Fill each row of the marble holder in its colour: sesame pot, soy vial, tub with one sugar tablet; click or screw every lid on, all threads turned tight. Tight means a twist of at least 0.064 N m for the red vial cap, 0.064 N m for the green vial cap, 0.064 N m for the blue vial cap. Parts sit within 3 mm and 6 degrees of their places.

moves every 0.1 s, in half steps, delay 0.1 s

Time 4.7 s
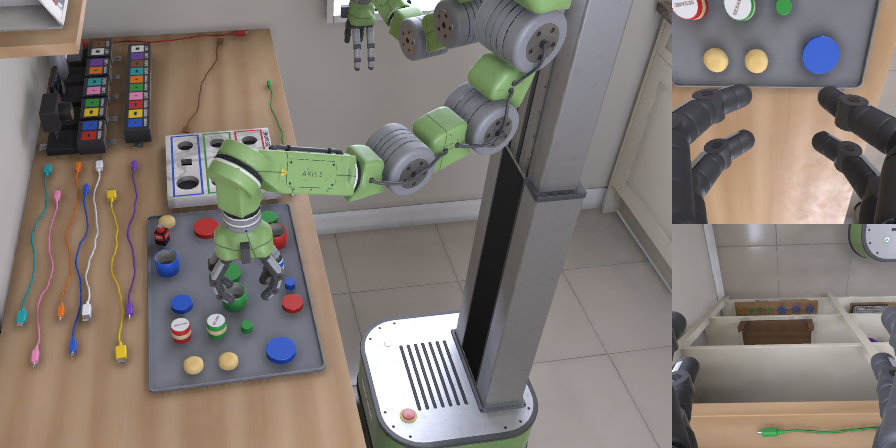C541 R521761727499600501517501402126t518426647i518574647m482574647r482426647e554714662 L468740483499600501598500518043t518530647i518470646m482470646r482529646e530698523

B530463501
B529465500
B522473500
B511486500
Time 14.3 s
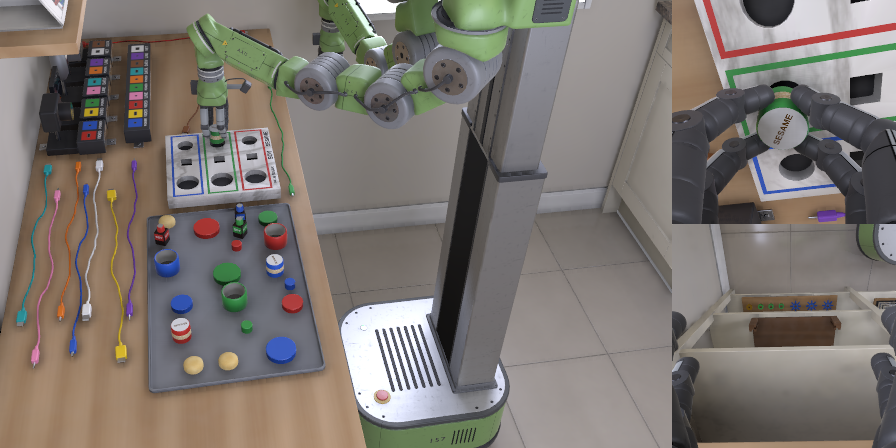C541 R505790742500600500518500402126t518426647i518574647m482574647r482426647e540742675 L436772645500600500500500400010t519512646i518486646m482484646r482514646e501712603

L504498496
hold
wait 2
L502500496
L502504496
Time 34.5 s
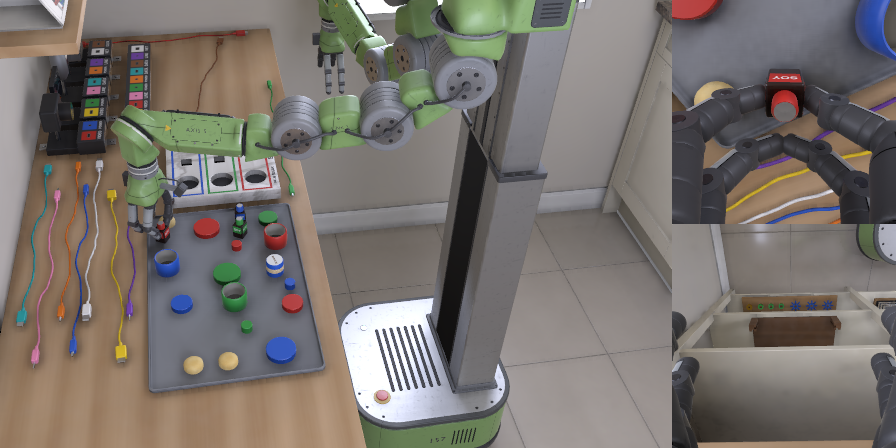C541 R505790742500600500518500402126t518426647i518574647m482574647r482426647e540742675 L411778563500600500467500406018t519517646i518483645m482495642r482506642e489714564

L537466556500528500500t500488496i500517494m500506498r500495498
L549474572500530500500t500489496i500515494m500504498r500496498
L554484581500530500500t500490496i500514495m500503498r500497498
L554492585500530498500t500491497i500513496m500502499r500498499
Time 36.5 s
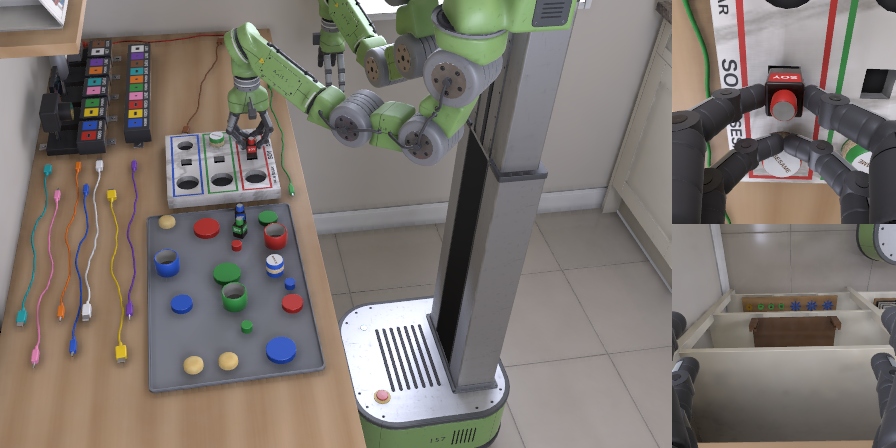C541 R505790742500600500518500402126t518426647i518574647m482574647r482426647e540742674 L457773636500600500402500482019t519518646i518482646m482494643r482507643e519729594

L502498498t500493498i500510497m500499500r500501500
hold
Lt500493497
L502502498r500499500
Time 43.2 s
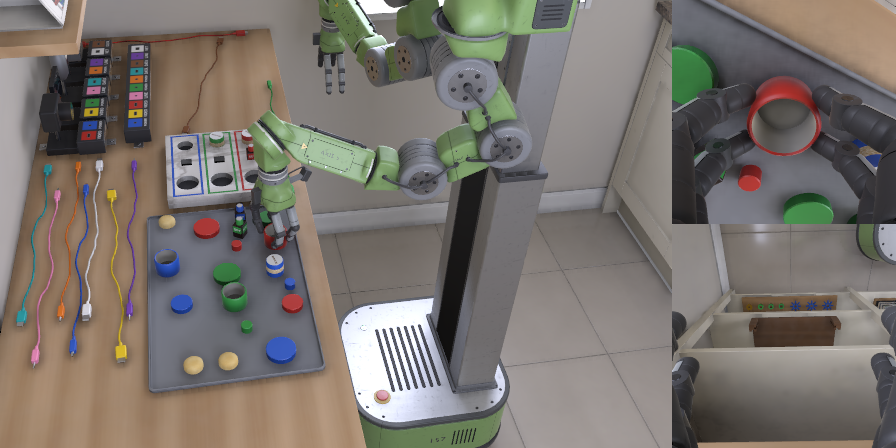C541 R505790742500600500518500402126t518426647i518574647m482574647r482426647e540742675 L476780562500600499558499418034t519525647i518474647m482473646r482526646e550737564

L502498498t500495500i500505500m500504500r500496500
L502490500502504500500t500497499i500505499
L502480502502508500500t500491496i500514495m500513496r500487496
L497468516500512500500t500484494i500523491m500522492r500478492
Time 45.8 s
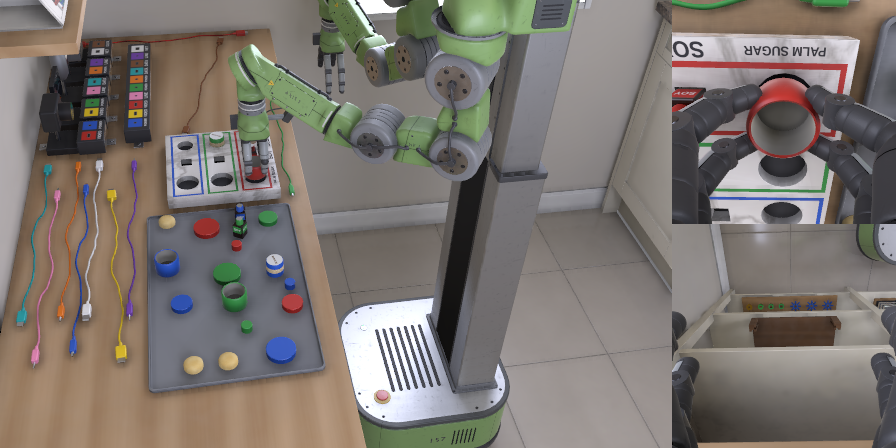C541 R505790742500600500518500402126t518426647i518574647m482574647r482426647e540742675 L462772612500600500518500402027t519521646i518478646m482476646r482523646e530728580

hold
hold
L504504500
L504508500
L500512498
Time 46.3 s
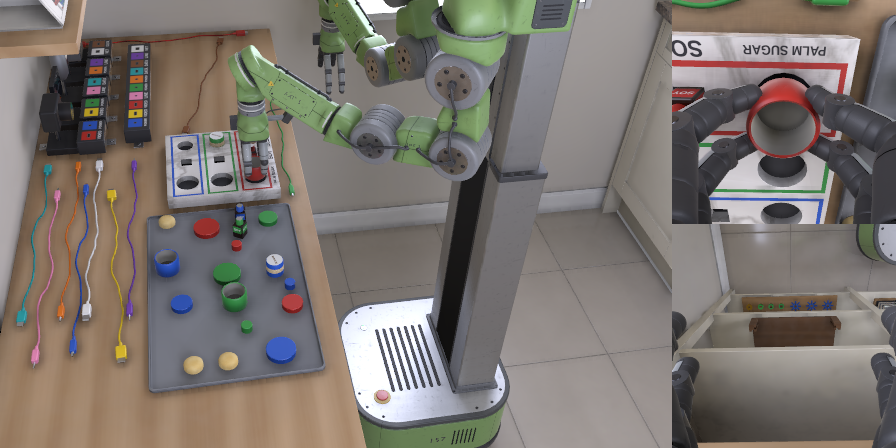C541 R505790742500600500518500402126t518426647i518574647m482574647r482426647e540742675 L462773612500600500518500402027t519521646i518478646m482476646r482523646e530728580

L498512496
L502508496
L506502494
L506502498
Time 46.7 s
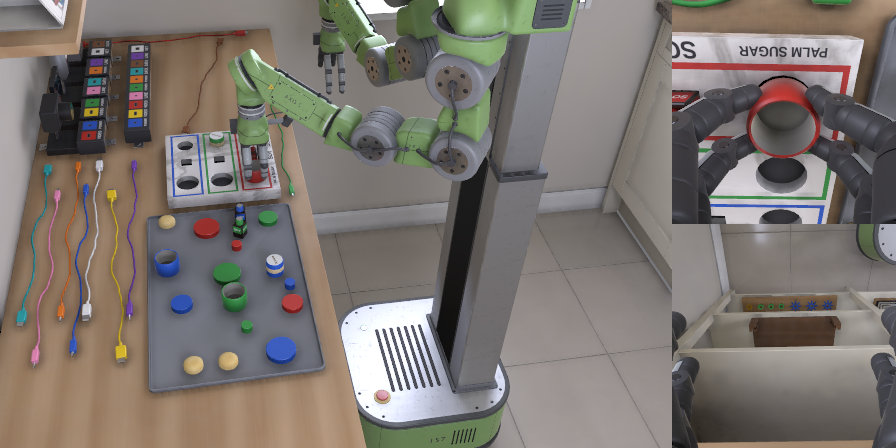C541 R505790742500600500518500402126t518426647i518574647m482574647r482426647e540742675 L461775612500600500518500402027t519521646i518478646m482476646r482523646e530729580

L506500502i500517495
L504500504
L500500504
L500506500
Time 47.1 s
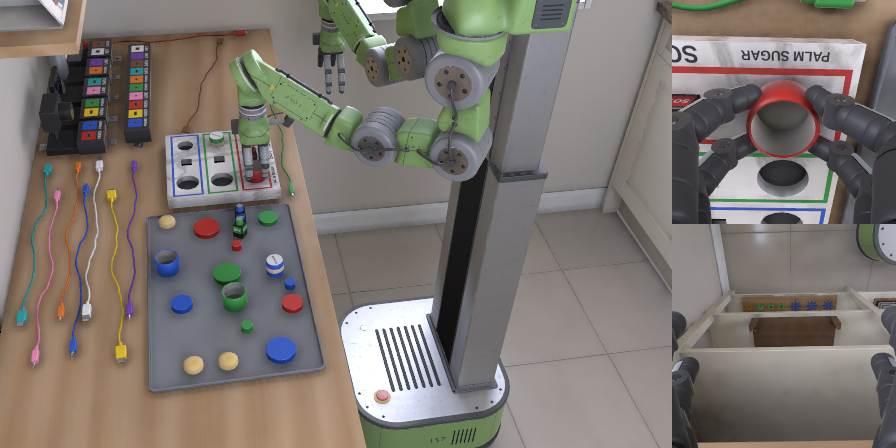C541 R505790742500600500518500402126t518426647i518574647m482574647r482426647e540742675 L462776612500600500518500402027t519521646i518478646m482476646r482523646e530730580

L500510496i500518494m500517495r500483495
L502510496i500516494m500516495r500484495
L502506498
L502502498
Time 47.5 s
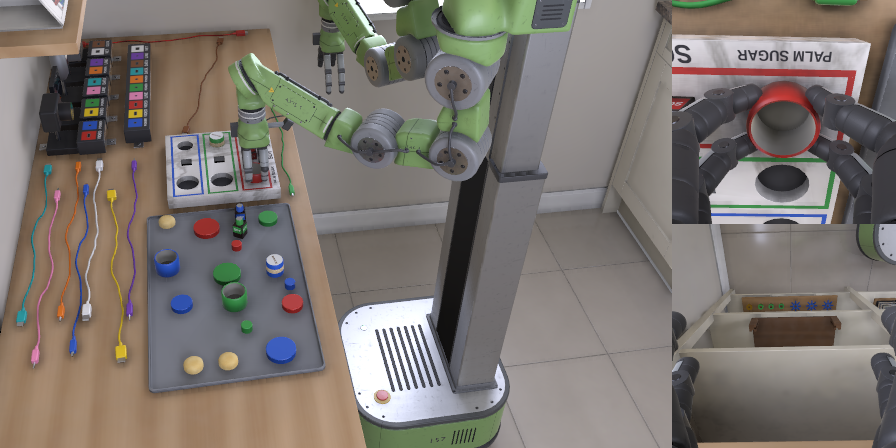C541 R505790742500600500518500402126t518426647i518574647m482574647r482426647e540742675 L461778612500600500518500402027t519521646i518478646m482476646r482523646e530731580

hold
Lt499487495i500519493m500518494r500482494
Lt499485495i500521492m500521493r500479493
Lt500488496i500517494m500517495r500483495
Lt500496499i500506499m500506499r500494499
Lt500501500i500499500m500499500r500501500
Lt500502500i500499500m500499500r500502500
Lt500502500i500498500m500498500r500502500
Lt500502500i500498500m500498500r500502500
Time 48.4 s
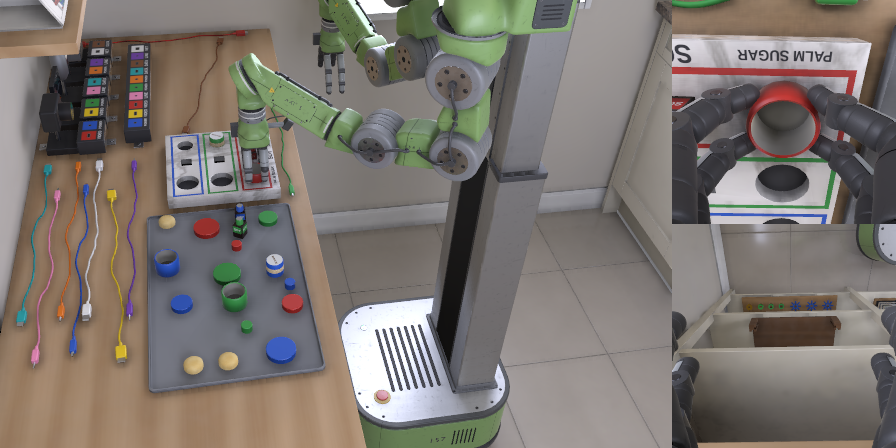C541 R505790742500600500518500402126t518426647i518574647m482574647r482426647e540742675 L461778612500600500518500402031t519523646i518476647m482474646r482525646e530731580

Lt500507500i500494500m500494500r500506500
Lt499511500i500490500m500489500r500510500
Lt499509500i500492500m500489500
Li500492500m500495500
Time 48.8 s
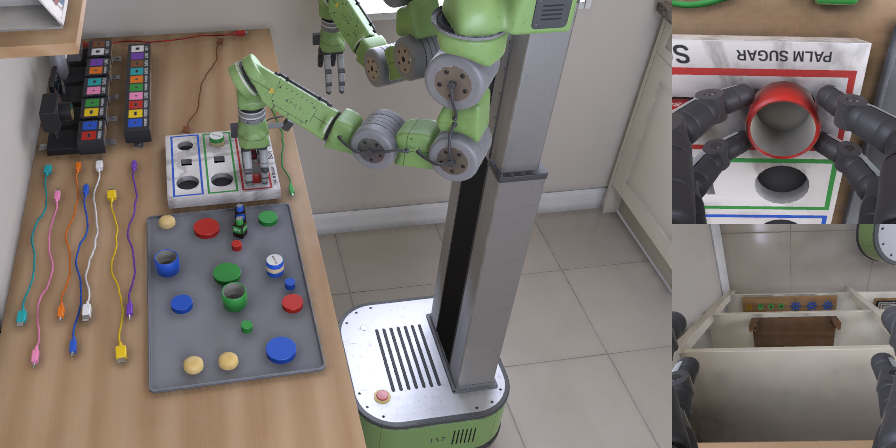C541 R505790742500600500518500402126t518426647i518574647m482574647r482426647e540742675 L461778612500600500518500402048t518533646i518469646m482466646r482533646e530731580

L502496498t500501500i500495500m500501500r500501500
L502488498i500496500
L502476496500498500500i500499500
L502464490500492500500i500502500
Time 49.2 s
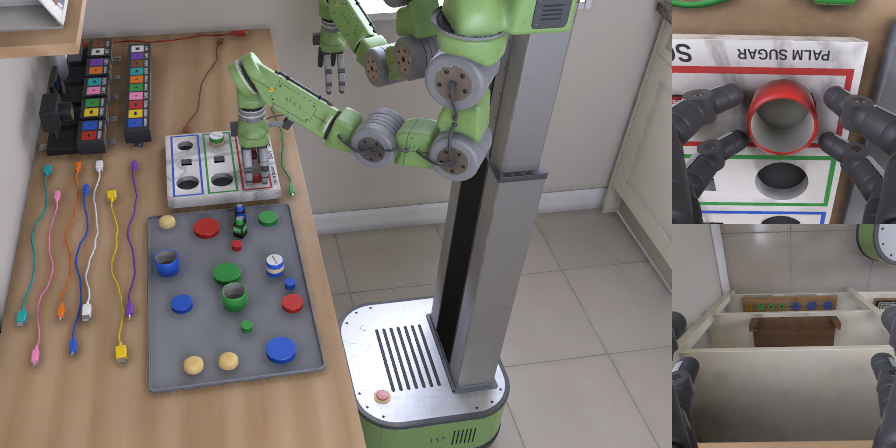C541 R505790742500600500518500402126t518426647i518574647m482574647r482426647e540742675 L461776612500600500518500402054t518534646i518464646m482466646r482534646e530730580

L499456474500484500500
L495470442500476500500
Re500498500 L492488410500472500500e503500468
L491498393500470500500e508504464
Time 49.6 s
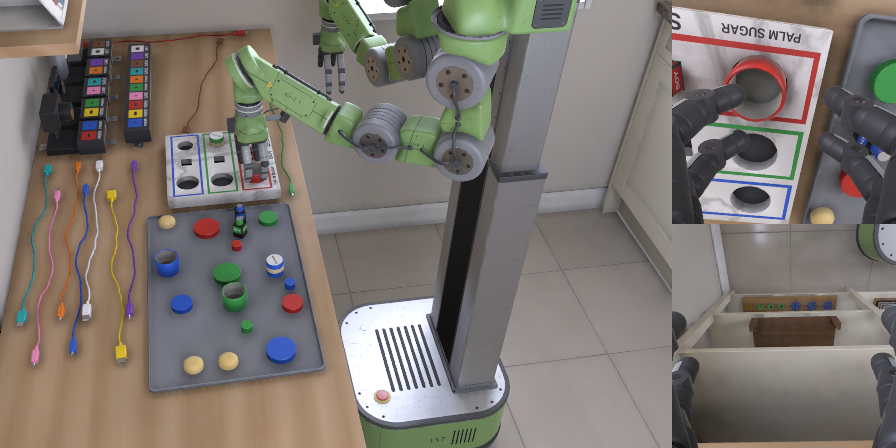C541 R505790742500600500518500402126t518426647i518574647m482574647r482426647e540742675 L460770603500600500531500405052t518534646i518466646m482466646r482534646e530726578

Re498504502 L489498391498468500500e502502466
L489498393498468500500
L489500395498468500500
L489498393500468500500
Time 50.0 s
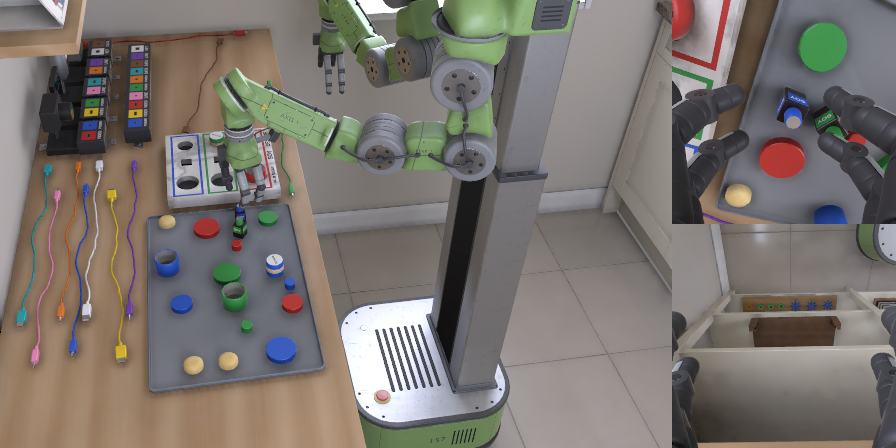C541 R505790742500600500518500402126t518426647i518574647m482574647r482426647e540742675 L457769577500600500555500417052t518534646i518466646m482466646r482534646e531727568

L491500393500468500500
L491500393498468500500
L489500393498468500500
L489498393498468502500
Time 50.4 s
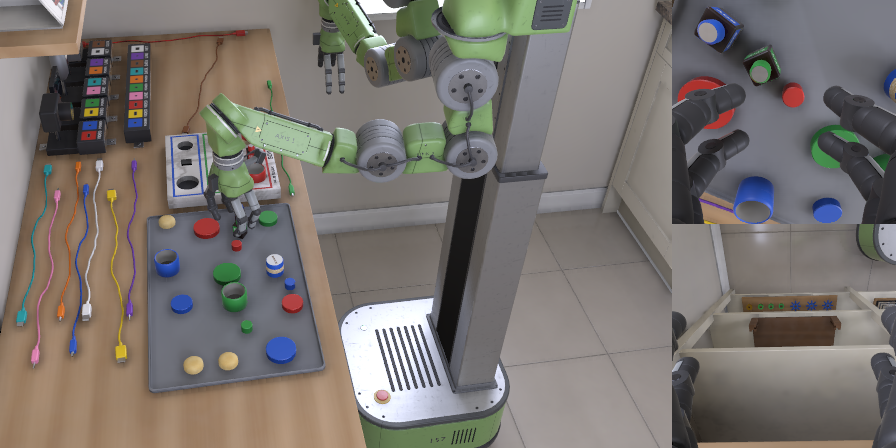C541 R505790742500600500518500402126t518426647i518574647m482574647r482426647e540742675 L454770554501600501574500432052t518534646i518466646m482466646r482534646e528725561

L489498393498470502500
L489498395498470500500
L489498395498468500500
L489498393498468502500
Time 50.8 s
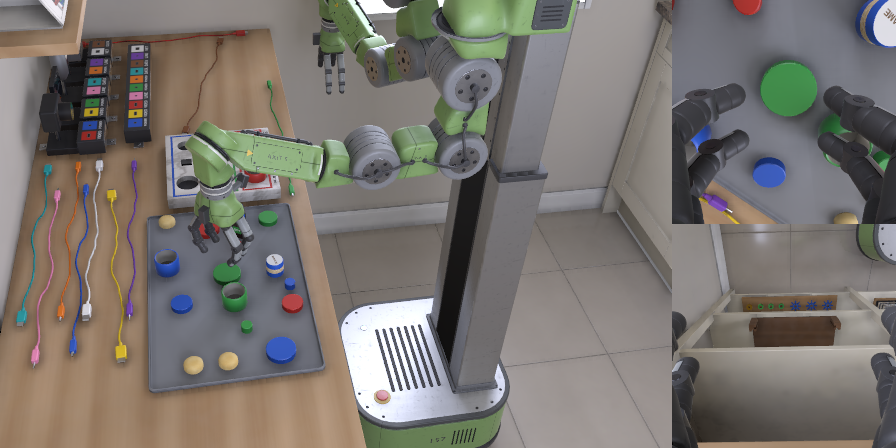C541 R505790742500600500518500402126t518426647i518574647m482574647r482426647e540742675 L451769534501600500586499449052t518534646i518466646m482466646r482534646e524724555

L489498393498468502500
L489498395500468502500
L489498395498468502500
L489498393498468500500
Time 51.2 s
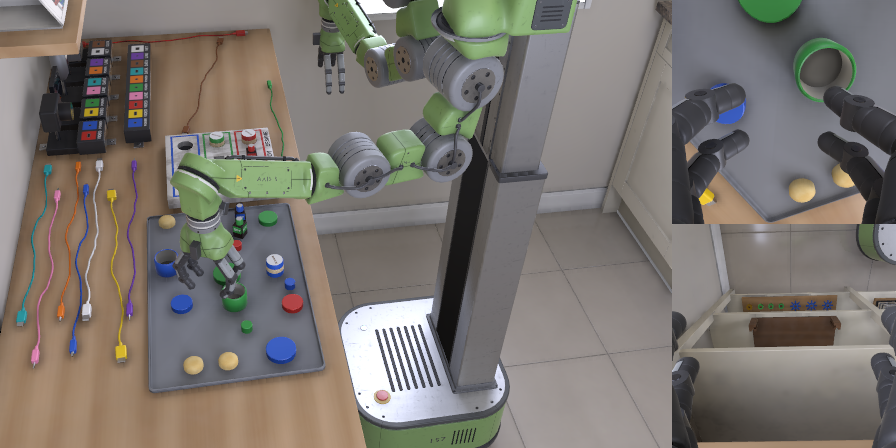C541 R505790742500600500518500402126t518426647i518574647m482574647r482426647e540742675 L448770509501600501596500474052t518534646i518466646m482466646r482534646e516719541

L489498395498468500500
L489498395498468502500
L489502399498468502500
L490512417498468502500
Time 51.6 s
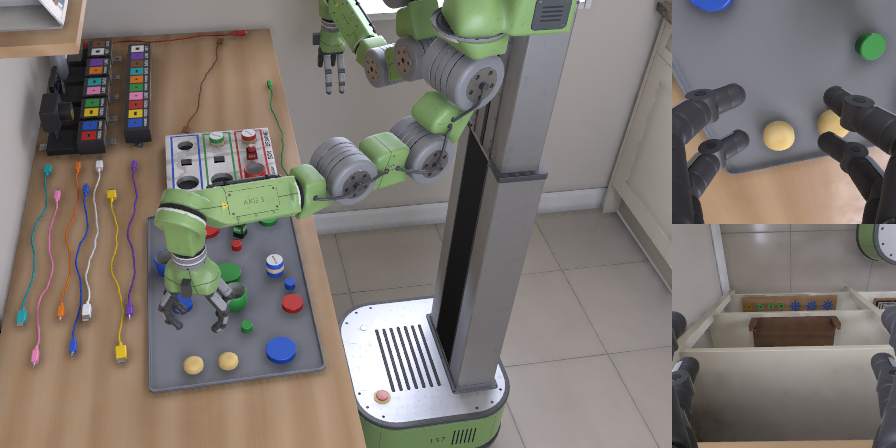C541 R505790741500600500518500402126t518426647i518574647m482574647r482426647e540742675 L445770486501600501600499498052t518534646i518466646m482466646r482534646e509712528

L493524440498470502500
L496528468498476502500
L498524490498482502500
L500514500498490502500
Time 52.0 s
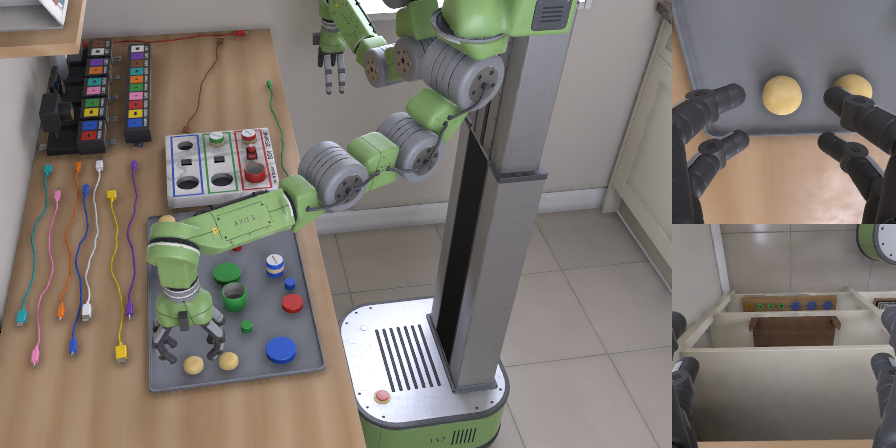C541 R505790741500600500518500402126t518426647i518574647m482574647r482426647e540742675 L444775477501600501599499515052t518534646i518466646m482466646r482534646e506710522

hold
hold
hold
hold
hold
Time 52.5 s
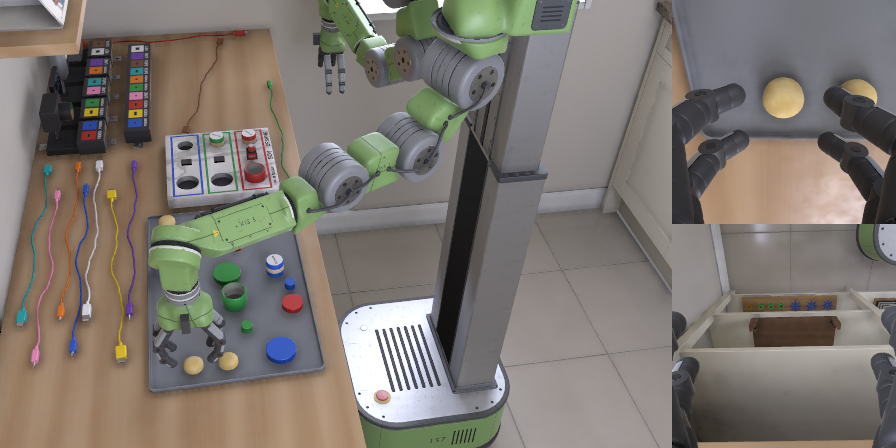C541 R505790741500600500518500402126t518426647i518574647m482574647r482426647e540742675 L444776477500600500598500518052t518534646i518466646m482466646r482534646e506711522

L500498504
hold
L502498504
hold
hold
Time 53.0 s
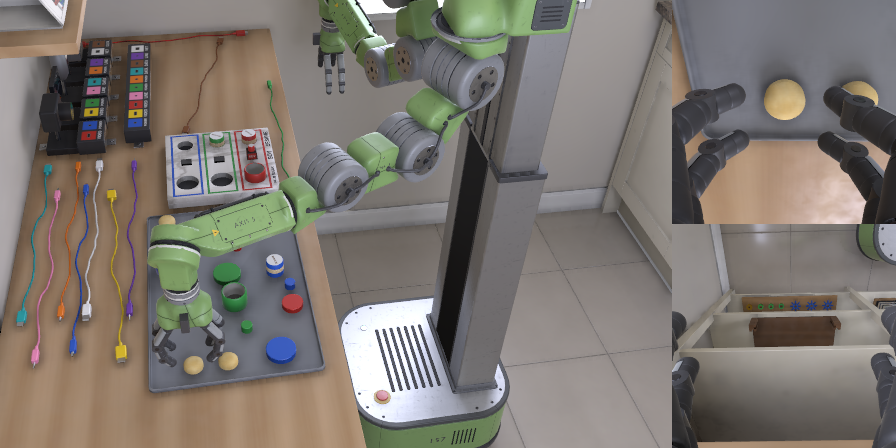C541 R505790741500600500518500402126t518426647i518574647m482574647r482426647e540742675 L443776478500600500598500518052t518534646i518466646m482466646r482534646e506711523

hold
L502512500t500495500i500505500m500504500r500496500
L502528500500498500500
L504534500m500504500r500496500
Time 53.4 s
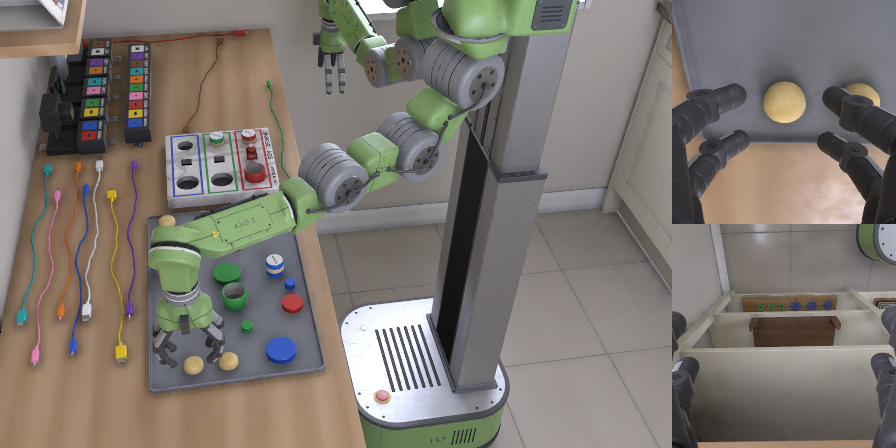C541 R505790741500600500518500402126t518426647i518574647m482574647r482426647e540742675 L443779478500600500598500518045t518530646i518469646m482469646r482532646e506712522

L504532500t500495500i500505500m500504500r500496500
L504522500t500495500i500505500m500504500r500496500
L502510500i500505500m500504500r500496500
Lt500495500i500505500m500504500r500496500
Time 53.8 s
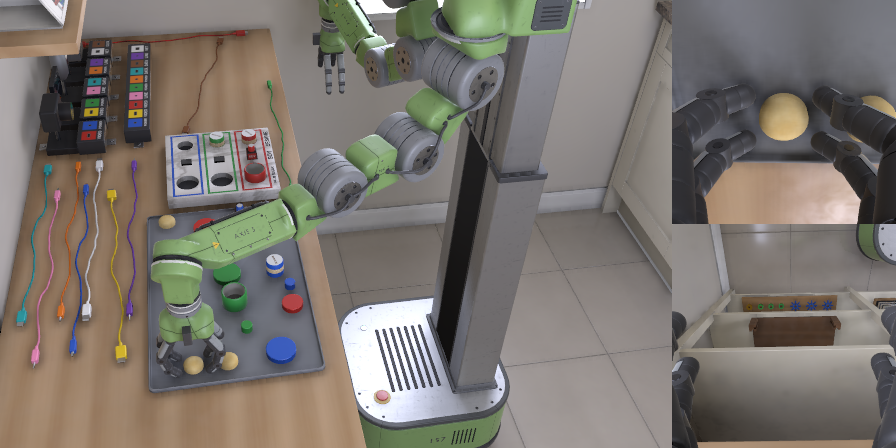C541 R505790741500600500518500402126t518426647i518574647m482574647r482426647e540742675 L444784477500600500598500518035t518525646i518474646m482473646r482527646e506714522

Lt500495500i500505500m500504500r500496500
Li500505500m500504500r500496500
Lt500495500i500505500m500504500r500496500
Lt500496500i500505500m500504500r500496500
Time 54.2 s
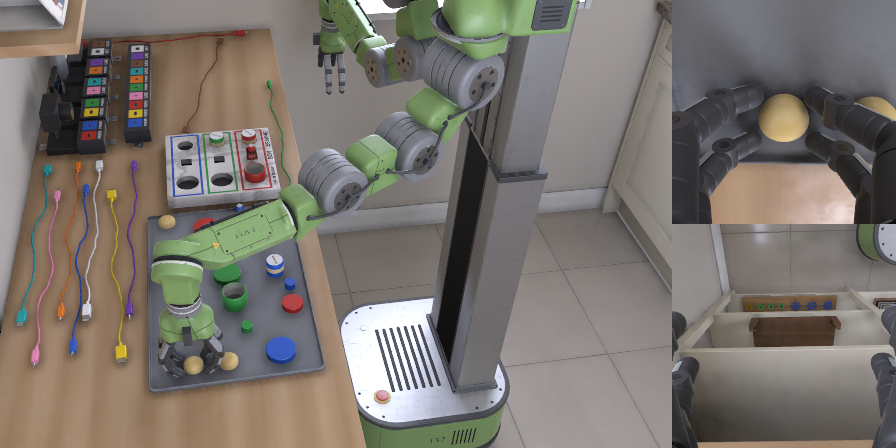C541 R505790741500600500518500402126t518426647i518574647m482574647r482426647e540742675 L444784477500600500598500518024t518520646i518480646m482477646r482523646e506714522

Lt500496500i500505500m500504500r500496500
Lt500496500i500505500m500504500r500496500
Lt500496500i500505500m500504500r500496500
Lt500496500i500505500m500504500r500496500
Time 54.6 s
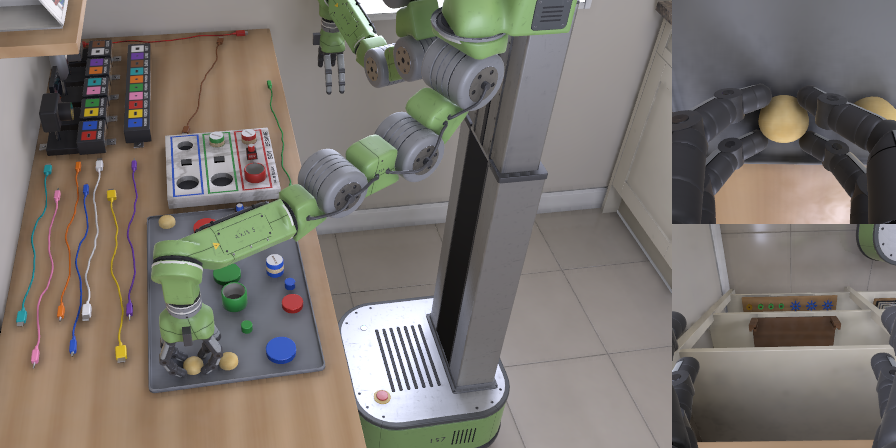C541 R505790741500600500518500402126t518426647i518574647m482574647r482426647e540742675 L444784477500600500598500518015t518515646i518484646m482481646r482519646e506714522

Lt500501500i500505500m500499500r500496500
Lt500498499i500504499m500503499r500497499
L502498500500502500500t500494497i500508496m500509497r500492497
L502490502500506500500t500490496i500512494m500514495r500487495
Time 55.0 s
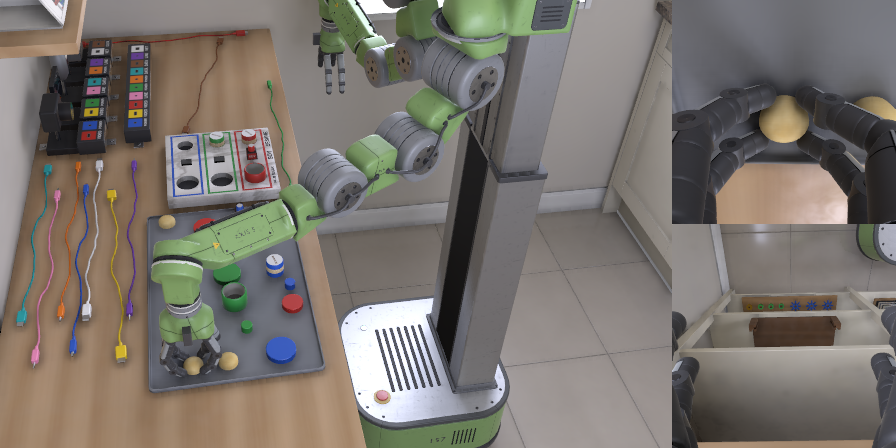C541 R505790741500600500518500402126t518426647i518574647m482574647r482426647e540742675 L444784477500600500598500518010t518514646i518487646m482482646r482518646e506714522

L502476504500510500500
L505460516500516500500t500494498i500510496
L506450534500522500500i500508497
L511454565500524500500t499496498i500508497
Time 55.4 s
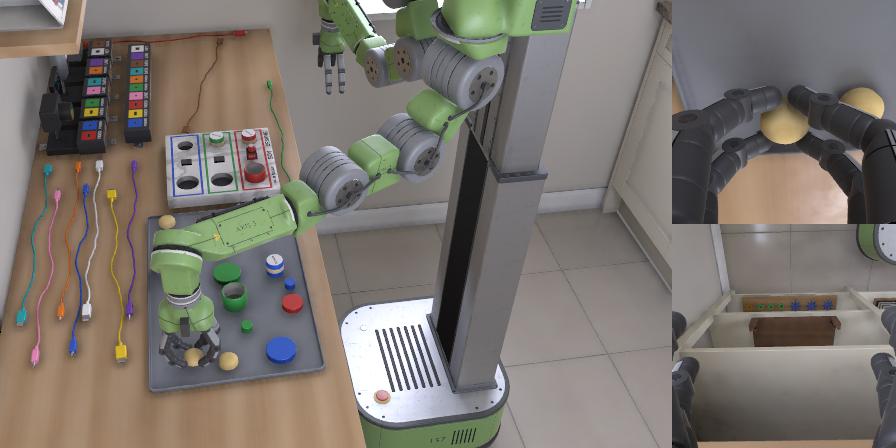C541 R505790741500600500518500402126t518426647i518574647m482574647r482426647e540742675 L444778480500600500600500509002t519509645i518491644m482484646r482517646e507713523

L514462589500522500500
L515476601500522498500
L513486605500524498500
L513494605502524498500e527522557
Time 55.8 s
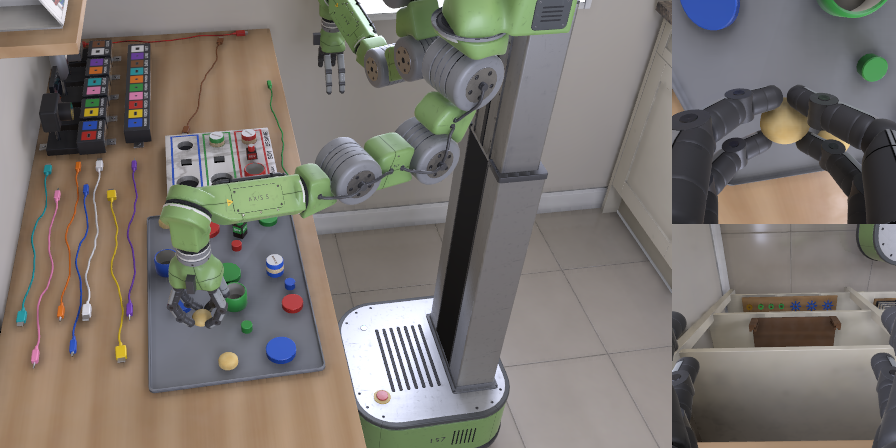C541 R505790742500600500518500402126t518426647i518574647m482574647r482426647e540742675 L446772498500600499600500491002t519509644i518491644m482484646r482517646e513716534

L515496605502522498500e528524553
L515498605502522498500e530520551
L515498605502524498500e528512549
Re500500500 L515498607502524500500e528506547
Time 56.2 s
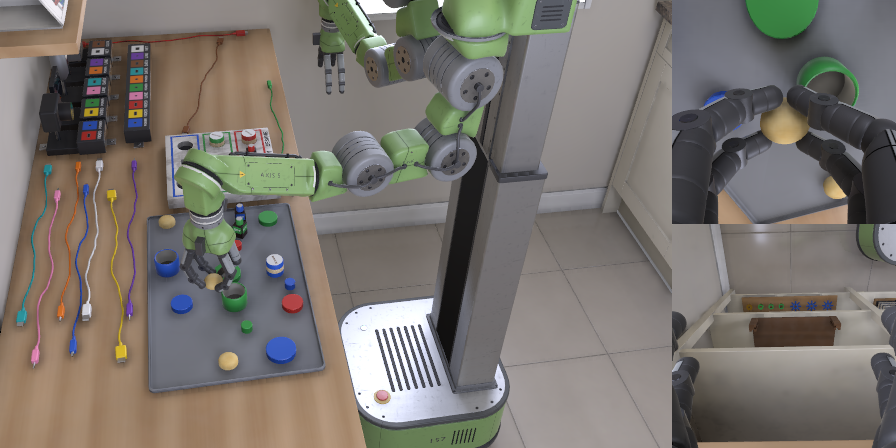C541 R505790742500600500518500402126t518426647i518574647m482574647r482426647e540742675 L450771523500600499596500472002t519509644i518491644m482484646r482517646e521722549

L515498607502522500500
L515498605502522498500
L513498605502524498500
L513498605502524498500
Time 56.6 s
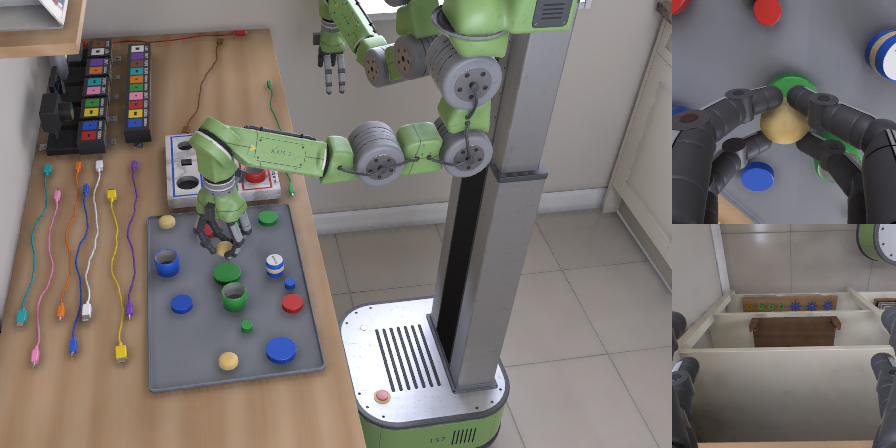C541 R505790742500600500518500402126t518426647i518574647m482574647r482426647e540742675 L453770546500600499590500456002t519509644i518491644m482484646r482517646e528723558

L515498605502522500500e514512535
L515496605502522500500e512516533
L515496603502524500500
L513496603500524498500
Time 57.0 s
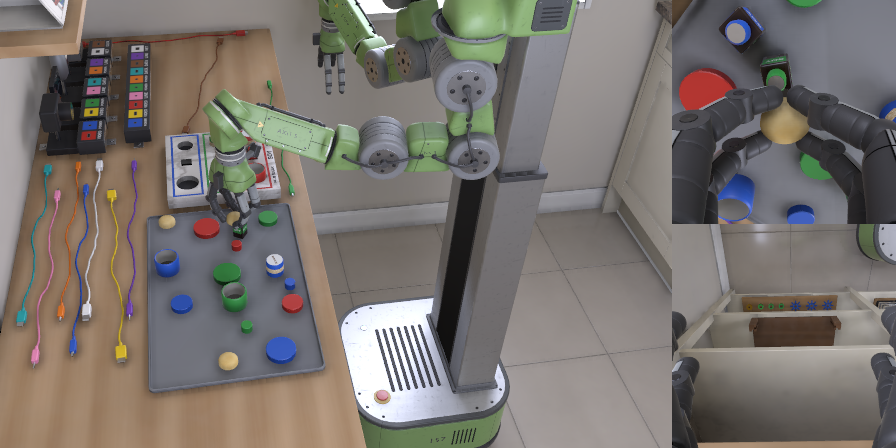C541 R505790742500600500518500402126t518426647i518574647m482574647r482426647e540743675 L455769566500600499582500443002t519509644i518491644m482484646r482517646e530725564

L515498603500522498500
L515498603502522500500
L515498603502524500500
L513498601502524500500
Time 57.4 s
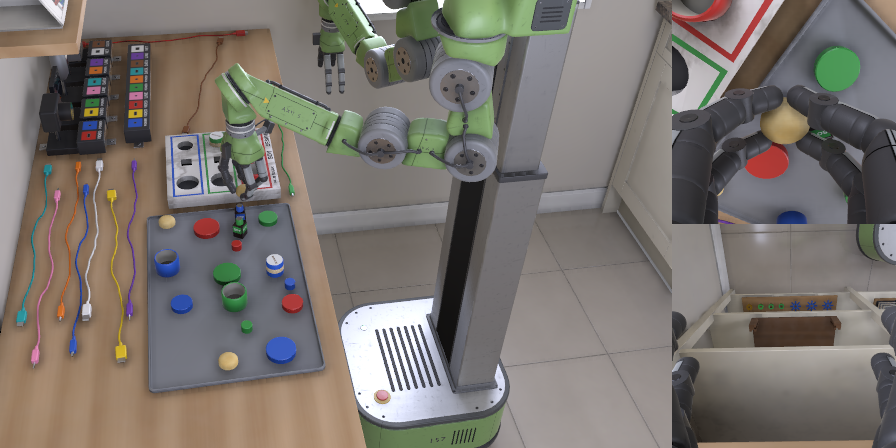C541 R505790742500600500518500402126t518426647i518574647m482574647r482426647e540743675 L459769591500600499569499428002t519509644i518491644m482484646r482517646e532724573

L514498595502522500500
Re500498500 L512500581502522500500e491504530
L509502562502522500500
L506506538502520500500
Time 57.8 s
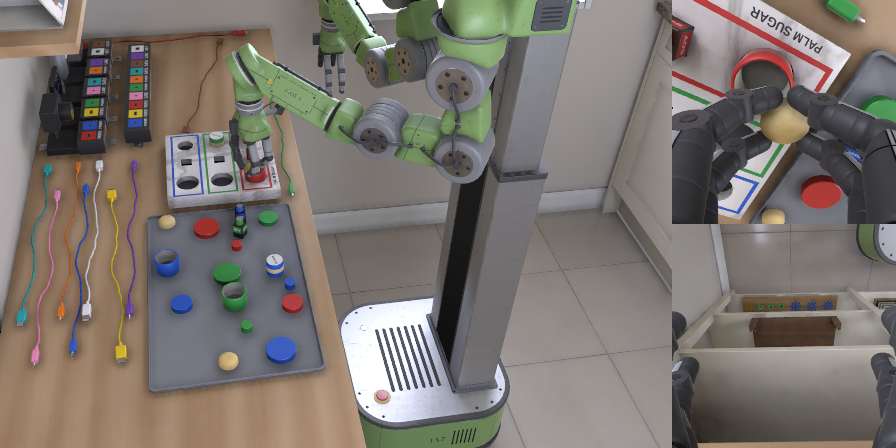C541 R505790742500600500518500402126t518426647i518574647m482574647r482426647e540743675 L461769609500600499556499417002t519509644i518491644m482484646r482517646e530724579

L505508518502514500500
L504506506
L504502500500502500500
hold
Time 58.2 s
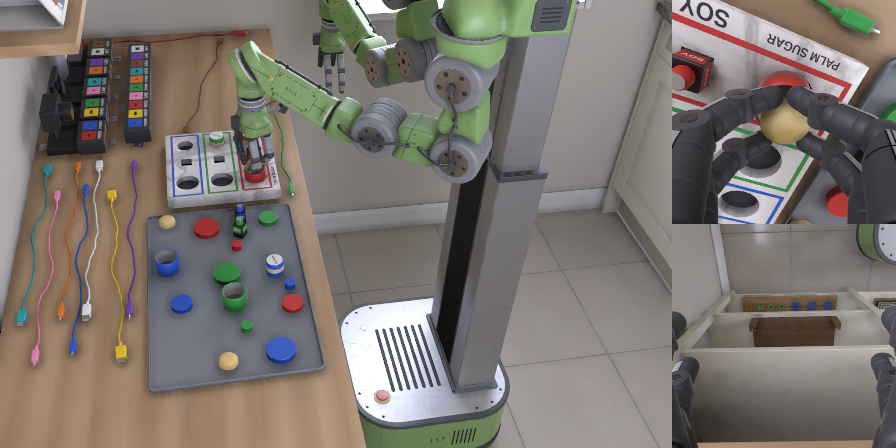C541 R505790742500600500518500402126t518426647i518574647m482574647r482426647e540743675 L461771612500600499551499414002t519509644i518491644m482484646r482517646e530725580

hold
L502502500502500500500
L502504500
L502506500
L502504500
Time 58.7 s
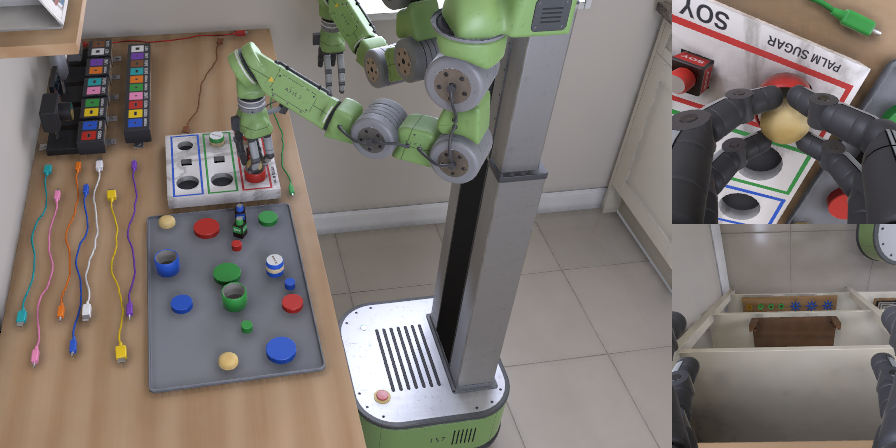C541 R505790742500600500518500402126t518426647i518574647m482574647r482426647e540743675 L461772612500600500551500414002t519509644i518491644m482484646r482517646e530725580

L502502498
L502500498
hold
hold
L502500498t499499499i500505498m500509497r500490496
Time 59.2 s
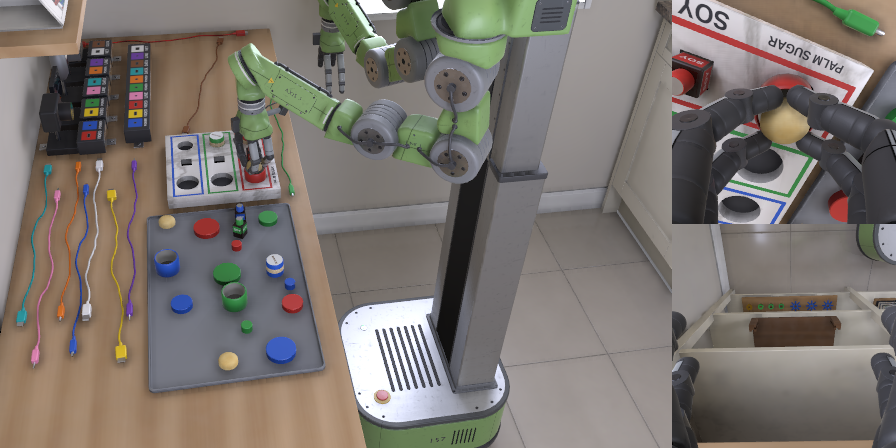C541 R505790742500600500518500402126t518426647i518574647m482574647r482426647e540743675 L461772613500600500551500414002t519509644i518491644m482484646r482517646e530725580

Lt499507501i500494500m500500499r500499498
L502498498t499517502i500483502m500490501r500509500
Lt499519502i500480502m500487501r500512501
Lt500516501i500480502m500486501r500513501
Lt500507501i500490501m500492501r500507501
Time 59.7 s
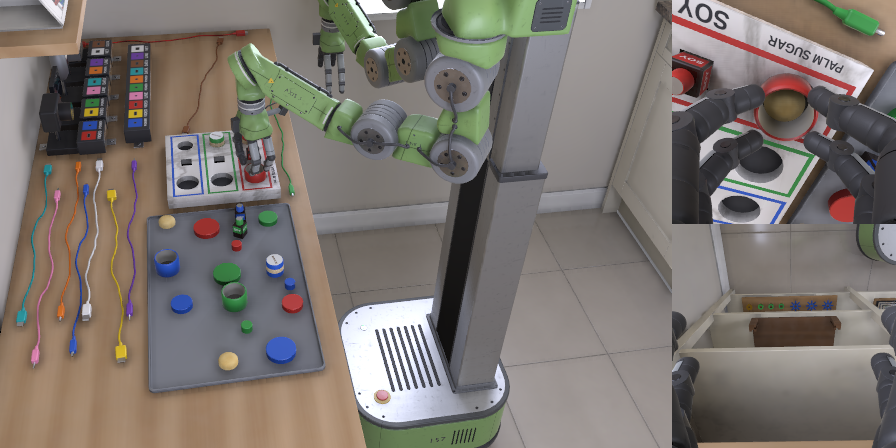C541 R505790742500600500518500402126t518426647i518574647m482574647r482426647e540743675 L461772613500600500551500414034t518526646i518476646m482475646r482525646e530725580

Li500496500m500497500
hold
L502494496500498500500i500501500
L502486490500496500500
L503484476500490500500
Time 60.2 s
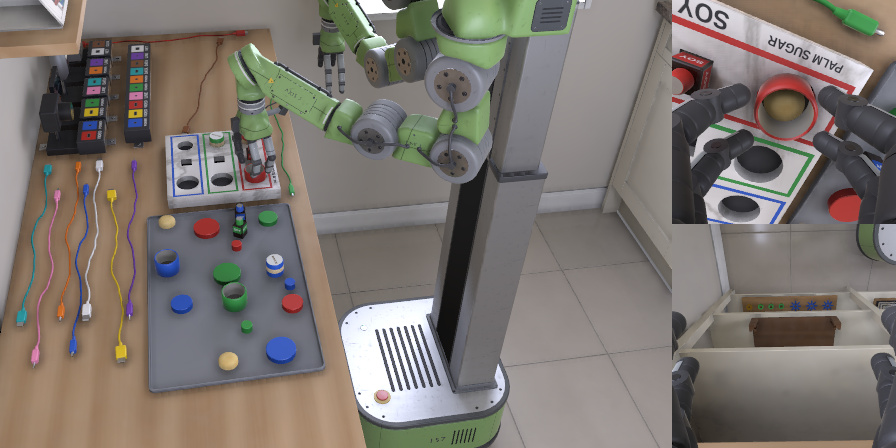C541 R505790742500600500518500402126t518426647i518574647m482574647r482426647e540743675 L461772612500600500552500414044t518530647i518470647m482470647r482530647e530725580

L504486454500486500500
L505488430500484500500
L506490410500484500500
L509494398500484500500
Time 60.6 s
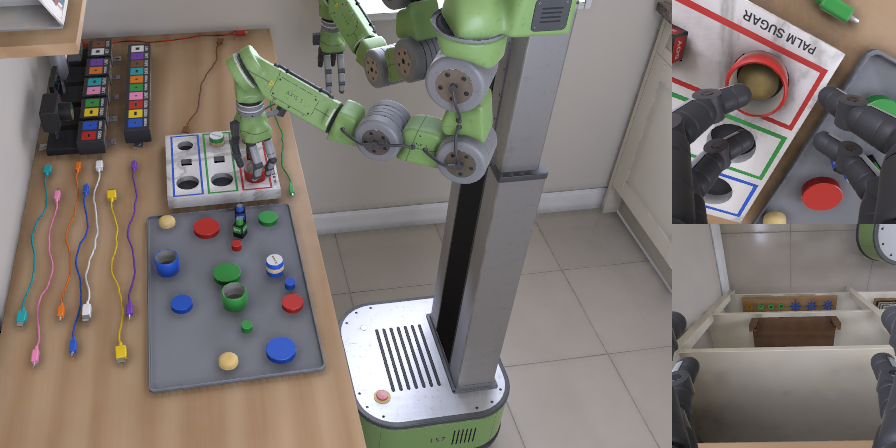C541 R505790742500600500518500402126t518426647i518574647m482574647r482426647e540743675 L462769603500600500559500419044t518530647i518470647m482470647r482530647e532724576

L511496394500484500500
L513496396498484500500
L515498397498484500500
L519498399498484500500
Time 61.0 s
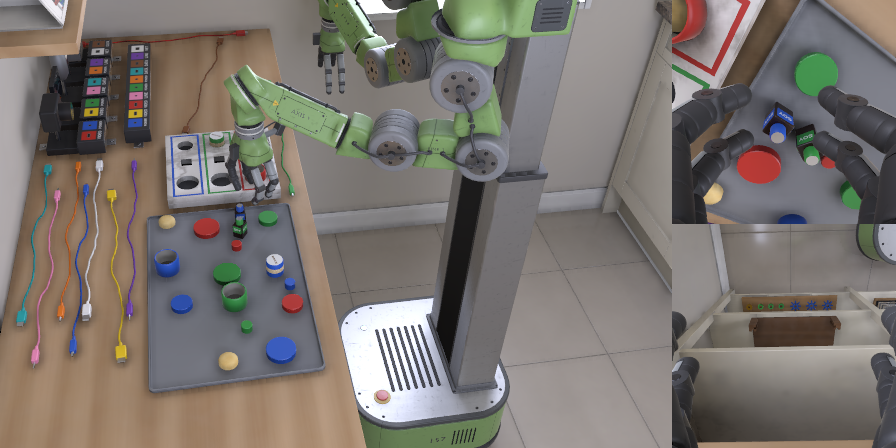C541 R505790742500600500518500402126t518426647i518574647m482574647r482426647e540743675 L463768578500600500569500428044t518530647i518470647m482470647r482530647e538724567

L521498399498484500500
L523498399498484500500
L525498399500484500500
L527496399500484500500
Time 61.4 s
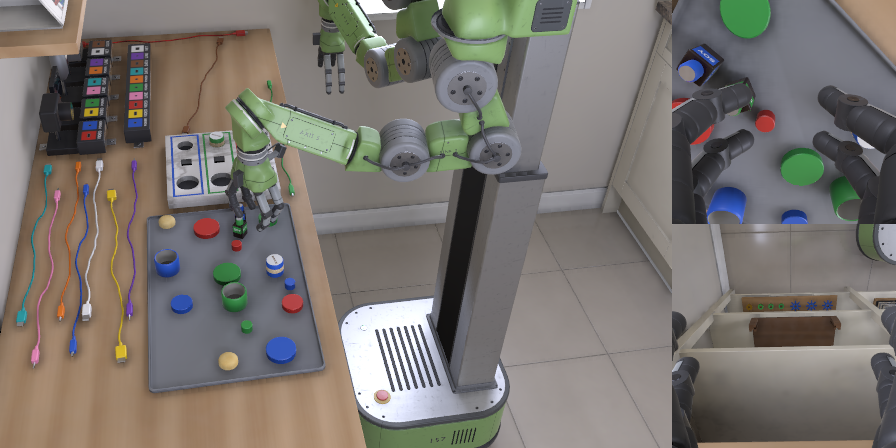C541 R505790742500600500518500402126t518426647i518574647m482574647r482426647e540743675 L467768557500600501577500437044t518530647i518470647m482470647r482530647e542726562

L529496399498484500500
L531498401498484500500
L533498401498484500500
L534498408498484500500
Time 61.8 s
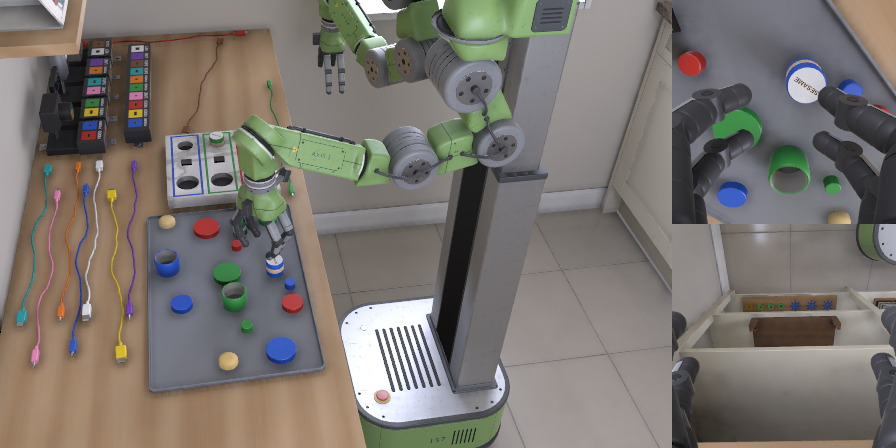C541 R505790742500600500518500402126t518426647i518574647m482574647r482426647e540743675 L473767535500600501585501447044t518530647i518470647m482470647r482530647e544727557

L532498415498484500500
L529498429498486500500
L523498447498488500500
L516498467
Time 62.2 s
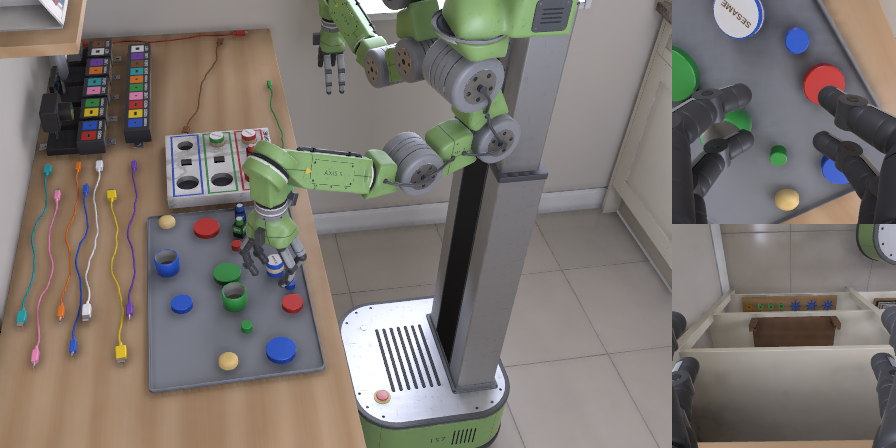C541 R505790742500600500518500402126t518426647i518574647m482574647r482426647e540743675 L479767518500600501590501456044t518530647i518470647m482470647r482530647e544726553

hold
L502498498
hold
hold
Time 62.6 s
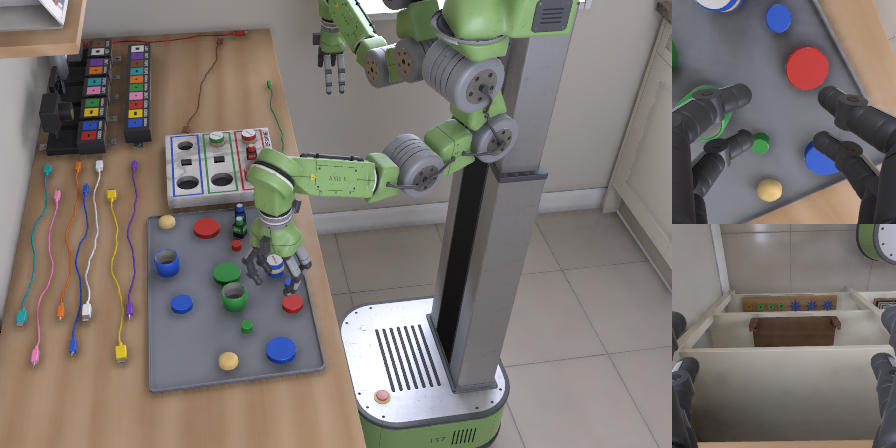C541 R505790742500600500518500402126t518426647i518574647m482574647r482426647e540743675 L480767515500600500591500458044t518530647i518470647m482470647r482530647e544726552

B500496500
B499484500
L502498502500498500500 B498470500
B498459500
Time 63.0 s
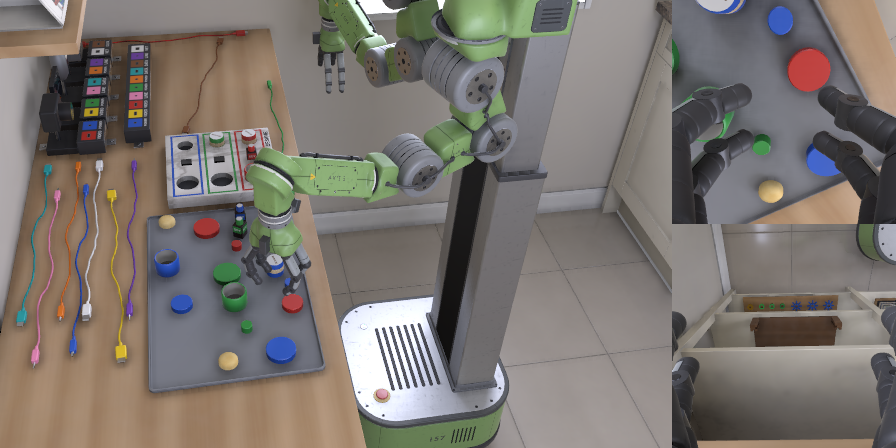C541 R504789744500600501518501402126t518426647i518574647m482574647r482426647e539743681 L480768517500600501591501458044t518530647i518470647m482470647r482530647e543726559

B498455500
B498458500
L502500498 B498468500
B499484500
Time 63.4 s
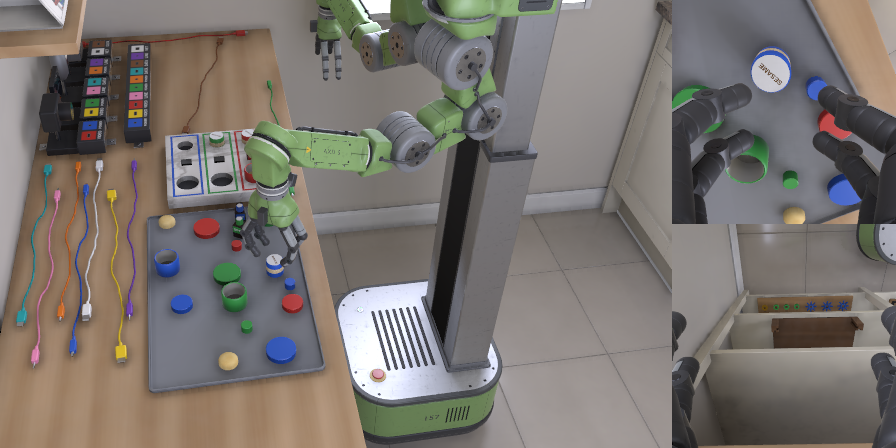C541 R502791765500600499518499402126t518426647i518574647m482574647r482426647e537743698 L477766539500600499591500459044t518530647i518470647m482470647r482530647e541726576

hold
hold
hold
hold
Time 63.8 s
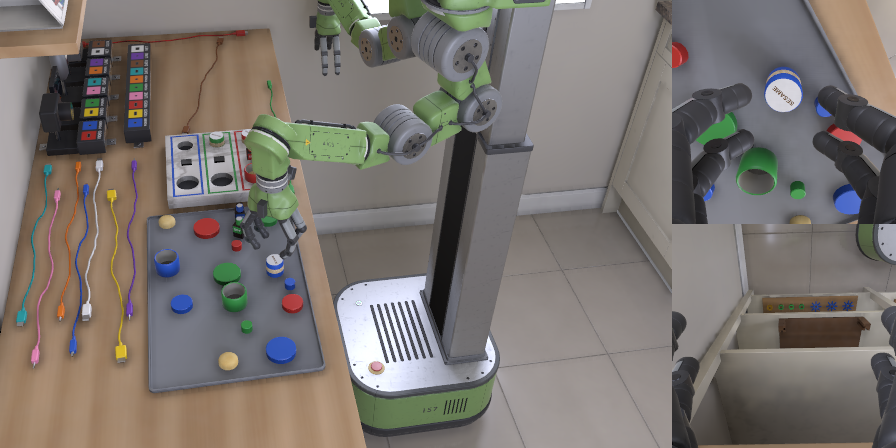C541 R502789765500600500518500402126t518426647i518574647m482574647r482426647e537743699 L477768538500600500591500459044t518530647i518470647m482470647r482530647e541726576

L499494514
hold
hold
hold
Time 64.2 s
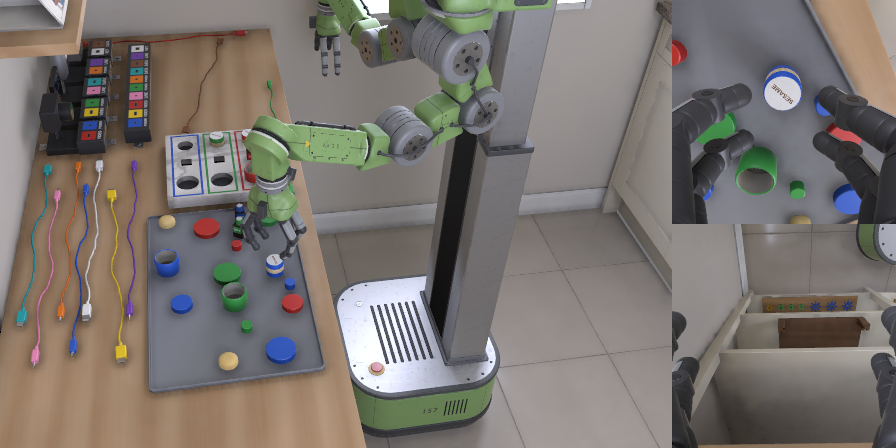C541 R502791767500600500518500402126t518426647i518574647m482574647r482426647e537743699 L477767540500600500591500459044t518530647i518470647m482470647r482530647e541726577

hold
L502508496500504500500
L502516500500510500500
Re500498500 L502518502500512500500e498524498
